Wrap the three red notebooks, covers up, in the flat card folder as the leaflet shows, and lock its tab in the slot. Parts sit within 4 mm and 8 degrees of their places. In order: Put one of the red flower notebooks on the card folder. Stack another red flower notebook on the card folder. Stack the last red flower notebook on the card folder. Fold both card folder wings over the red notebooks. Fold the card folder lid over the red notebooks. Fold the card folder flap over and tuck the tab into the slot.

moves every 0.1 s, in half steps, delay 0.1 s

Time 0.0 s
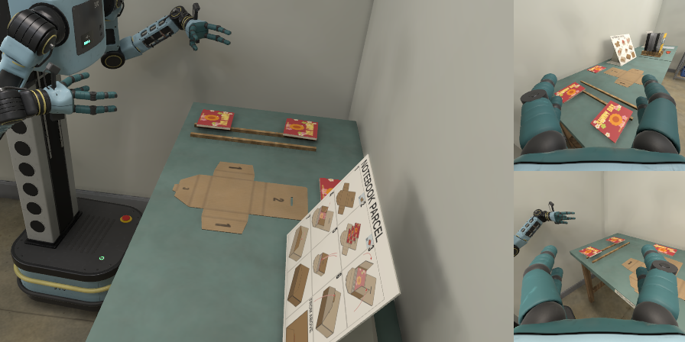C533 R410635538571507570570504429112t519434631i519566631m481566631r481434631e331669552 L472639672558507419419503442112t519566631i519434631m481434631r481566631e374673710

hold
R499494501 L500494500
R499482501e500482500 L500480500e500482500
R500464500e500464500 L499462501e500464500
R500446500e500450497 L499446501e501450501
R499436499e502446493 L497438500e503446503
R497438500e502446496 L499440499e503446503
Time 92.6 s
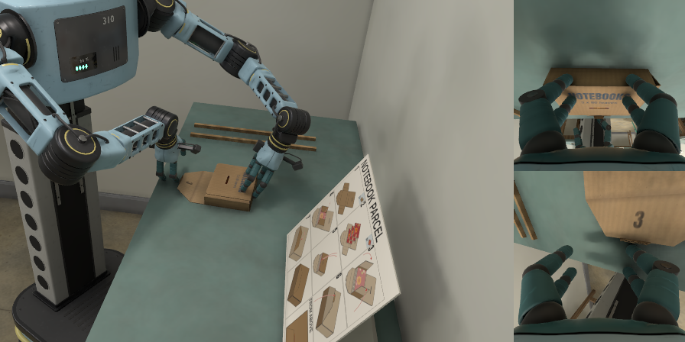C533 R457692549507586550488550414072t518456631i519544631m481544631r481456631e419630454 L514690532461592506486500401072t519544631i519456631m481456631r481544631e497625594

R504496499
R504490499m500501499
R507482499
R509474498 Li500501500
R511470498
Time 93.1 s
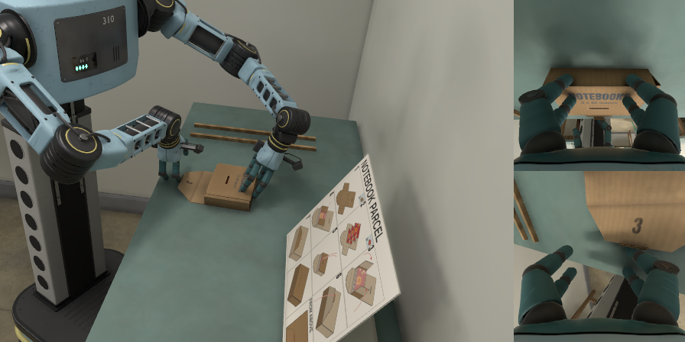C533 R458691549507586550488550414071t518456631i519543631m481544631r481456631e420629454 L514690532461592505486500401072t519544631i519456631m481456631r481544631e497625594

R516470497
R520470496 Lm500500501
R523474496
R526480496i500501500 Li500501501r500498501
R529484496
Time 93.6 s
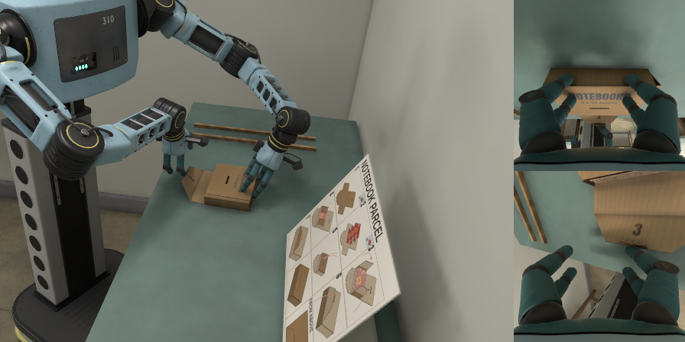C533 R462685548507586550488550414071t518456631i519543631m481544631r481456631e422627454 L514690532461592505486500401072t519544631i519456631m481456631r481544631e497625594

R530496495
R529512496
R523528496
R516542497
R513542497i500502500
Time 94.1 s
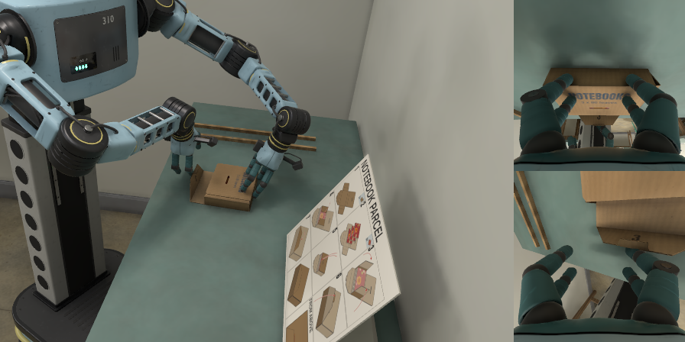C533 R468685547507586550488550414071t518456631i519543631m481544631r481456631e424626456 L514690532461592505486500401072t519544631i519456632m481456631r481544632e497625594

R513526497 Li500501500r500498500
R516506497
R516492497
R517486495499500496500 Li500501499
R520482496498500489500 Li500501499r500499499
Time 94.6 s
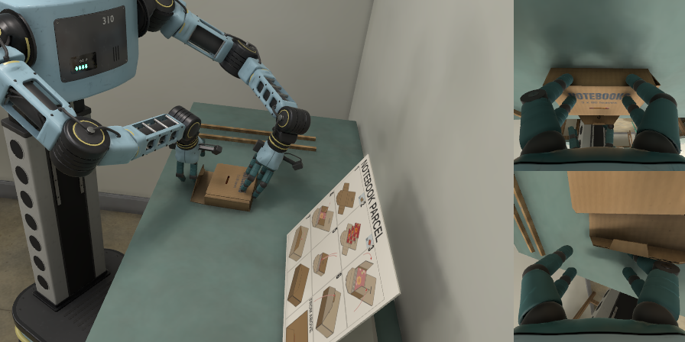C533 R471690547507586550488550414072t518456631i519544631m481544631r481456631e424628458 L514690532461592505486500401072t519544631i519456632m481456631r481544631e497625594

R523480496499498477500 Lm500500499
R523480496495498464500 Lt499500500
R524480494494498454500i500500501 Lr500501500
R523482496494496451500
R523486499496496453500 Lt498500500
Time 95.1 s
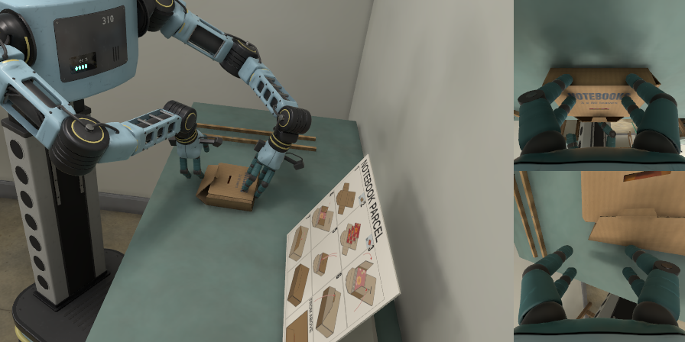C533 R474686546521586547494549413069t518456631i519542630m481544631r481456631e424625456 L515690532462592505486499401072t519544631i519456631m481456630r481542631e497625594

R520490498497498457500i500505501 Lm500501501
R521492497498498467500 Li500501501r500501501
R524494497i500505500 Li500501501r500502501
R521496497i500505500
hold
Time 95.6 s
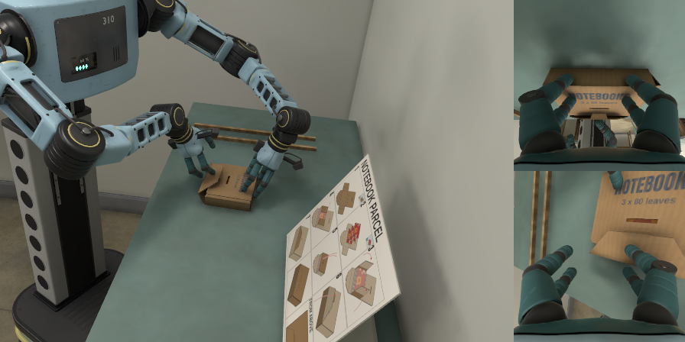C533 R480683545542579545508546411070t518456631i519543632m481544631r481456631e422627454 L514690532461592505486500401072t518544631i519456631m481456631r481543631e497625594

hold
Ri500504499m500500501
Lr500502500
hold
Lt500499500
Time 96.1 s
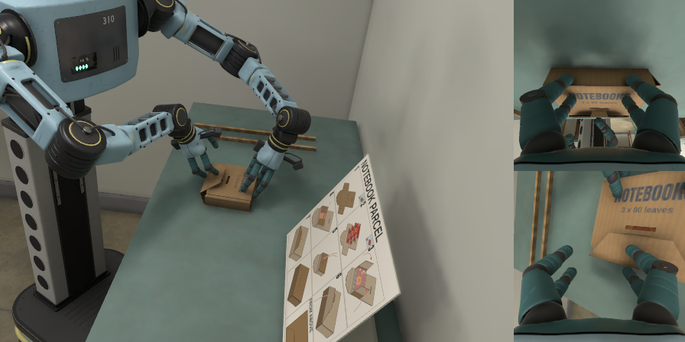C533 R482683545543578545509546412071t518456631i519544631m481544631r481456631e423626455 L514690532461592505486500401072t518544631i519457631m481456631r481543631e497625594

hold
R501502499500500497500
R504502499500500494500 Lr500502499
R507502499499500493500
R507502499499500490500
R504502499m500501500 Lt500499500r500500501
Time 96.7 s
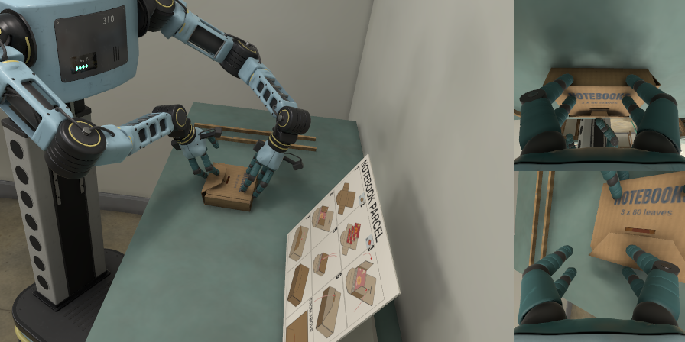C533 R483683545545577545510545411072t518456631i519544631m481543631r481456631e422627455 L514690532461592505486500401071t518544631i519456631m481456631r481544631e497625594

R501502499 Lr500499500
Ri500502500
Lm500501500
Rm500502500 Lt500499501r500499500
hold
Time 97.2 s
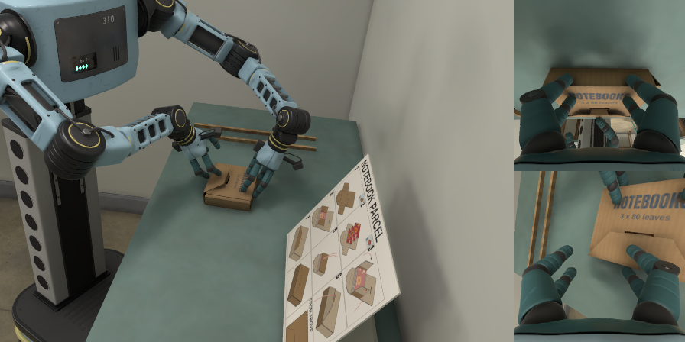C533 R484684545547576544511545411072t518456631i519545631m481543631r481456631e422627455 L514690532461592505486500401071t518544631i519456631m481456631r481544631e497625594

hold
Ri500501500 Lt500499500
R497502500m500502499
R499504499m500503499
R500506500
R500508500i500501500 Lr500499501
R500508500i500501500
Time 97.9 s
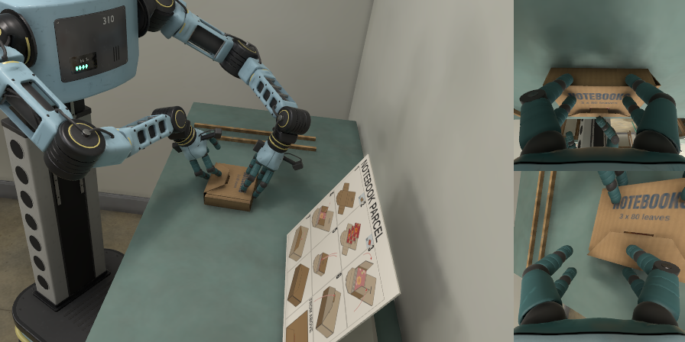C533 R484684545547576544511545411072t518456631i519544631m481543631r481456631e422627455 L514690532461592505486500401071t519543632i519456631m481456631r481544631e497625594

R500510500
R499510501 Lt500500499
R499510501i500501500 Lt500501499
R499510501m500503501 Lt500501500r500499500
R499512501
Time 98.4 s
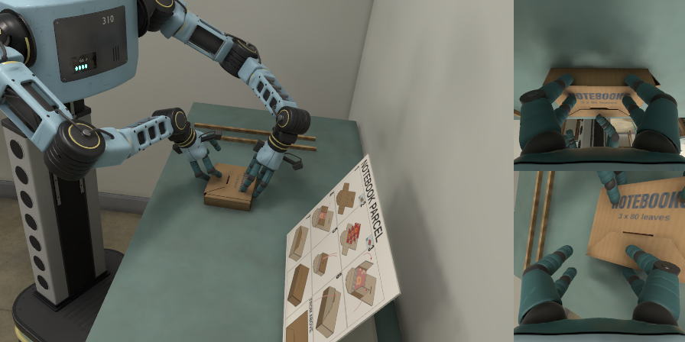C533 R484685545548576544511544411071t518456631i519544631m481543630r481456631e422628455 L514690532461592505486500401071t519543631i519456631m481456631r481544631e497625594

Ri500501501
hold
Ri500502501
Ri500503501m500505500 Li500500499
Lr500499500
Rm500506500
R500508503i500504501
R497498503 L500492500
R496486501m500506500 L501480501i500501501
R496472493504498504500m500506500 L502466506495498497500
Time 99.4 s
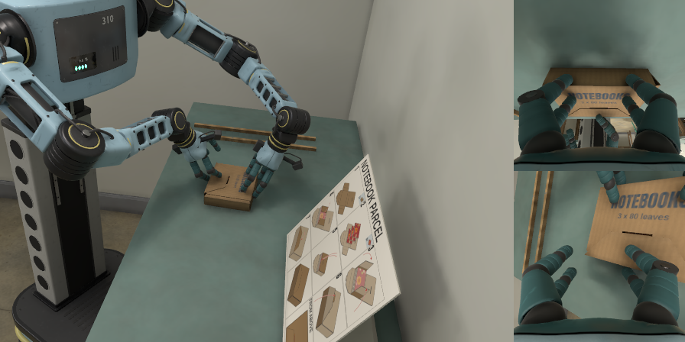C533 R484685545548576543511543411071t518456631i519543631m481543631r481456631e422628455 L514690532461592505486500401071t519544631i519456630m481456631r481544631e497625594

R500464479505498509500 L500462516489498494500i500500501
R510468454505498517500i500499499 L492468531481494488500m500499500r500501500
R524476433507498526500i500498499m500501500 L486478547471492483500
R532482421508498530500m500498500 L481484557464492481500
R535484416511498530500m500496500 L478486562460492479500
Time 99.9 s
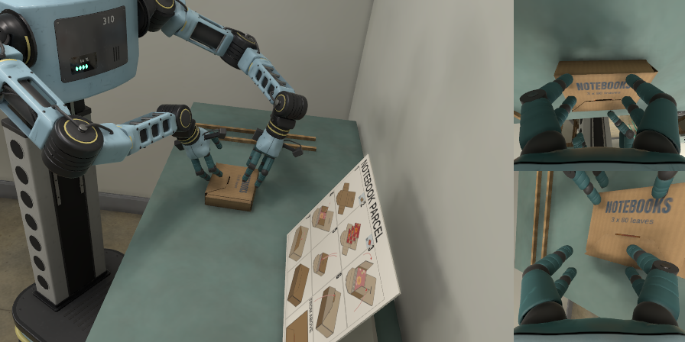C533 R485680539540579546508547412072t518456631i519545631m481548631r481456631e422622450 L514684536467594495489491401071t519544631i519456631m481456631r481544631e496621606

R533484414511498530500 L476488564460492479500
R533488414509498532500 L474490561462492478500
R534502424511498533500 L467504548462494478500
R535520440514500533500 L460520536460494479500
R529534458512500529500 L458536519466496482500
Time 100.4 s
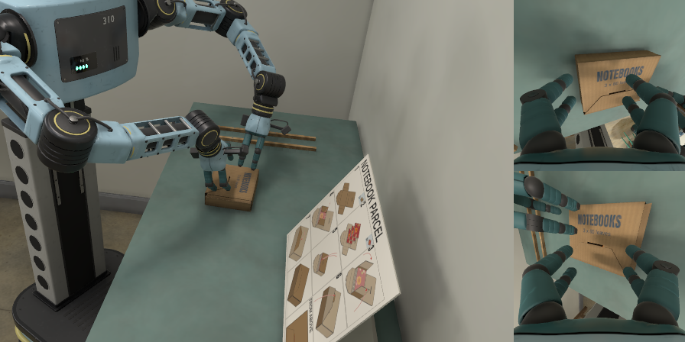C533 R493678521521583552497553415071t518456631i519544631m481545631r481456631e422617446 L509682548484593467490465407071t519544631i519456631m481456631r481544631e485604630

R524540476510500523500 L460542506472498487500
R513538494 L469540492482500492500
R505532506 L477534486490500495500
R499520511 L485522486
R499510511 L492512491
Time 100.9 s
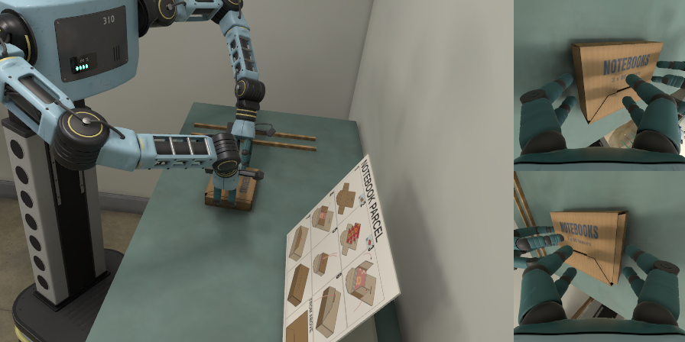C533 R498686517508581557489558419071t518456631i519544631m481545631r481456631e426621454 L503690549493587451488450414071t519544631i519456631m481456631r481544631e482599634

R498502513
R498500513
R499500511
R499498511
R499498511m500499500
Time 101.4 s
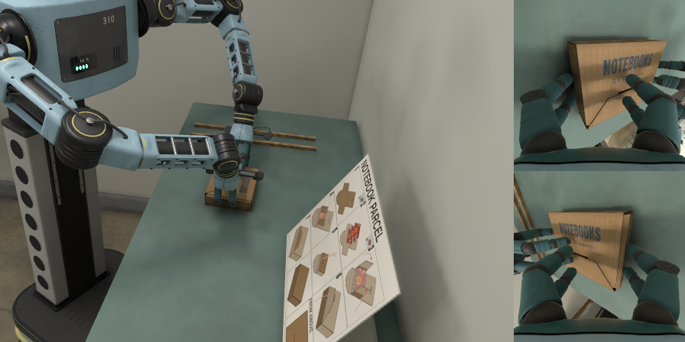C533 R498687519508582557489558419072t518456631i519544631m481545631r481456631e426622456 L502692547493586450488450414071t519544631i519456631m481456631r481544631e482601633

R499498511
hold
hold
R496500496
R495498488m500498499 L497498500
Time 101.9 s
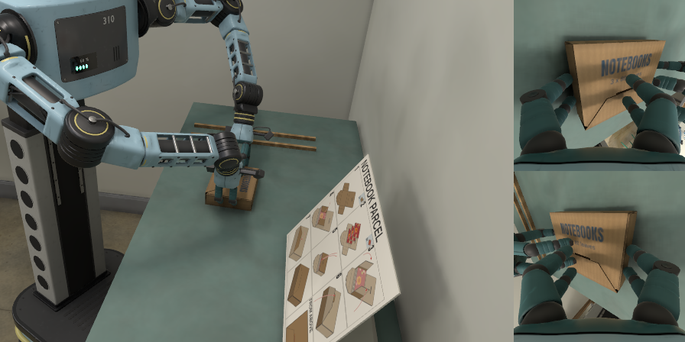C533 R498687521508582557488557419072t518456631i519544631m481545631r481456631e427622458 L502692547493586450488450414072t519544631i519456631m481456631r481544631e482600633

R494496481i500499500 L498494507
R493492477m500499500 L499492511
R494494481 L499492511
Rm500501500
hold
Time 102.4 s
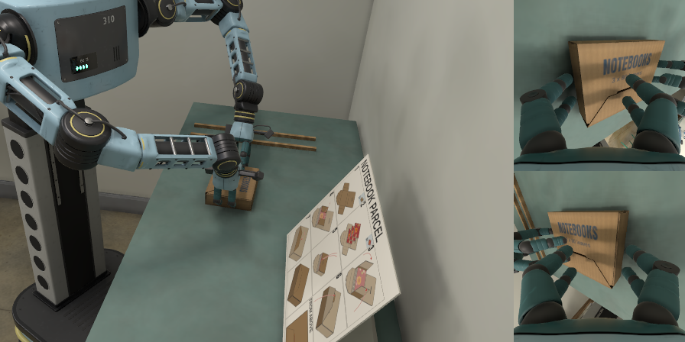C533 R498686517508582557489558419071t518456631i519544631m481543631r481456631e426622455 L502691549493586450488450414072t519544631i519456631m481456631r481544631e482599634

R499498499
hold
hold
R496492496 L498492504
R492486491497500500500t500495499i500505500m500505500r500495500 L501482510501500499500t500505500i500495500m500496500r500505500
R487474482492500499500 L504468520504500499500
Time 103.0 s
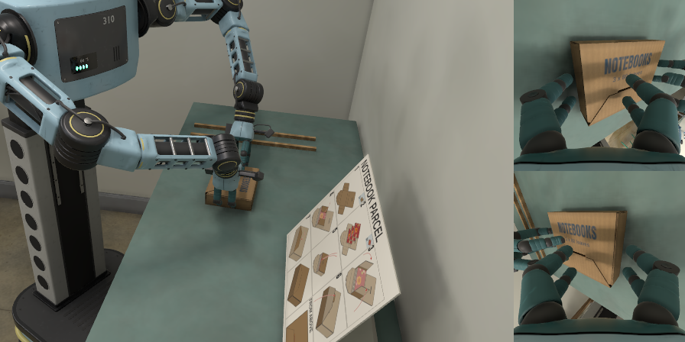C533 R498686517508582557489558419071t518456631i519544631m481544631r481456631e426621455 L502690549493586450488450414072t519544631i519456631m481456631r481544631e482598634

R479462473486500496500t500495500i500506500m500505500r500494500 L511454530507500496500t500506500i500494500m500494500r500506500
R465450467479500492500t500491500i500510500m500510500r500490500 L520442538513500494500t500509500i500490500m500490500r500509500
R451442460474502486500t500496500i500505500m500505500r500495500 L529434544517500493500t500506500i500494500m500493500r500506500
R440440460471502480500t500488500i500513500m500513500r500487500 L535430546520498490500t500512500i500487500m500487500r500513500
R436440461471502480500t500490500 L537430545522498489500
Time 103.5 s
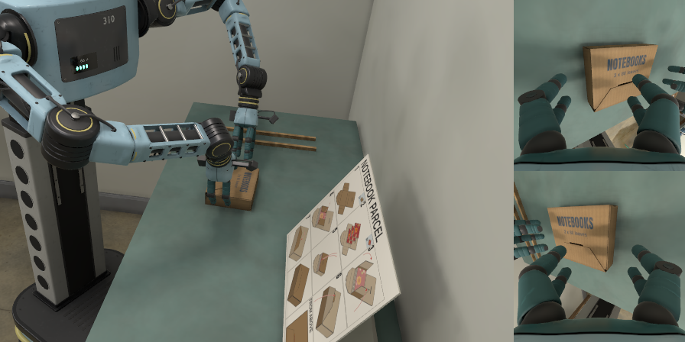C533 R493678511512587547490549413090t518447631i519553631m481553631r481447631e423615445 L506681556496590456487456411092t519554631i519446632m481447631r481553632e480587636

R444450467476502482500 L530442537520498490500i500493499
R459462475481502488500 L522456528515500492500
R477478486 L513474518
R488490492
R495496497
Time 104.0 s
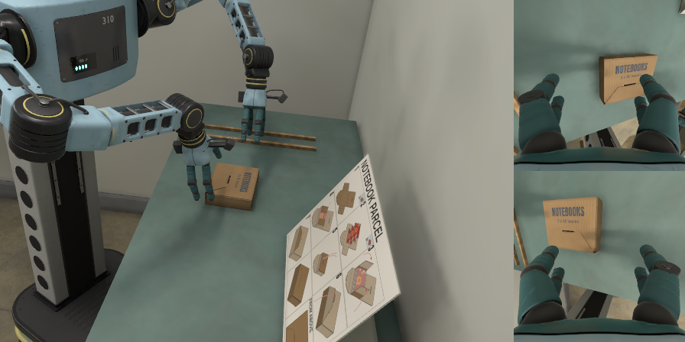C533 R484669504524591532494535406111t518436631i519563631m481563631r481437631e416605434 L512670564502594467485468407110t519563631i519437631m481437631r481564631e476578637

L497498500501500499500
hold
hold
hold
hold
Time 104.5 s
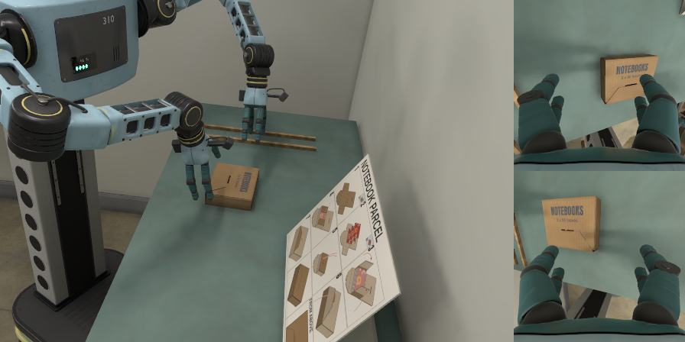C533 R483668504524592532494534406111t518436631i519563631m481563631r481437631e416605434 L513670564503595468484469406110t519563631i519437631m481437631r481564631e476577637

hold
hold
hold
hold
hold
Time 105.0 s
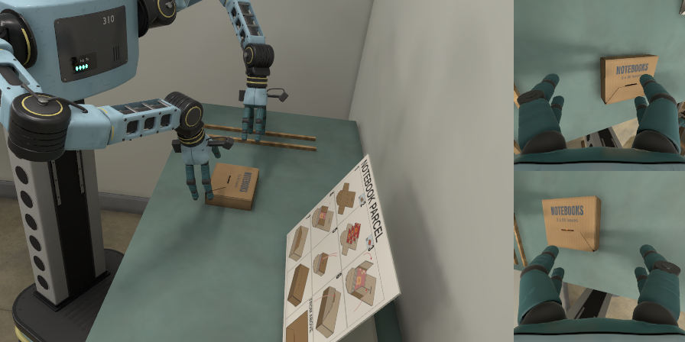C533 R483668504524592532494534406111t518436631i519563631m481563631r481437631e416605434 L513670564503595468485469406110t519563631i519437631m481437631r481564631e476577637

hold
hold
hold
hold
hold
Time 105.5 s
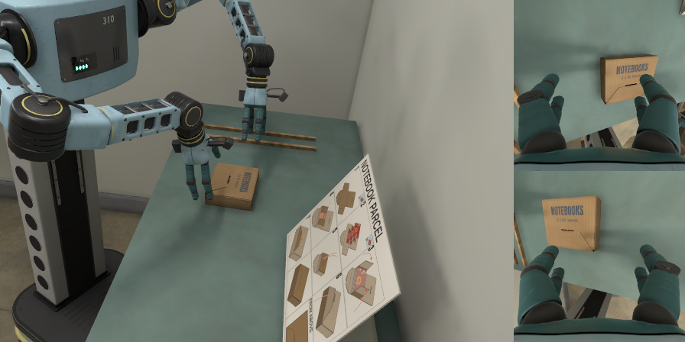C533 R483668504524592532494534406111t518436631i519563631m481563631r481437631e416605434 L513670564503595468485469406110t519563631i519437631m481437631r481564631e476577637

done
